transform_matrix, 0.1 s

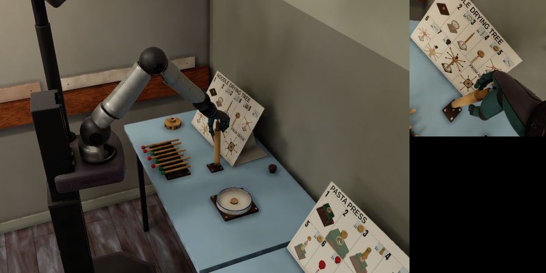R 596 159 954, 0 0 -100, 90 45 0, 42, tips 15 18 124, 23 75 125, 7 76 125, -10 40 66, -22 39 59. Base. Camera 14 -1545 2115, 24 80 -55, 96 -30 0
matrix: -0.445 0.895 -0.001 0.596 0.895 0.445 -0.002 0.159 -0.001 -0.002 -1.000 0.954; gripper: 0.042; thumb: 0.015 0.018 0.124; index: 0.023 0.075 0.125; middle: 0.007 0.076 0.125; ring: -0.010 0.040 0.066; little: -0.022 0.039 0.059
base: 0.000 0.000 0.000

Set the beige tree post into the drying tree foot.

matrix: -0.444 0.896 0.000 0.597 0.896 0.444 -0.003 0.159 -0.002 -0.001 -1.000 0.954; gripper: 0.041; thumb: 0.015 0.020 0.124; index: 0.023 0.073 0.125; middle: 0.007 0.073 0.125
